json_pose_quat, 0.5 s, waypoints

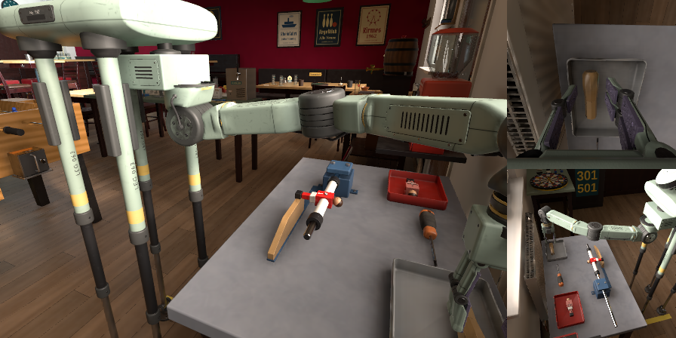R 859 -260 857, 0 0 -100, -100 0 0, 47. Base. Camera 700 -639 1177, -39 85 -36, 91 41 -1
{"arm": {"position": [0.859, -0.260, 0.857], "rotation": [0.002, 0.708, -0.706, 0.001], "gripper": 0.047}, "base": [0.000, 0.000, 0.000]}

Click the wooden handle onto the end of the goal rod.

{"arm": {"position": [0.860, -0.260, 0.821], "rotation": [0.005, 0.704, -0.710, 0.005]}}
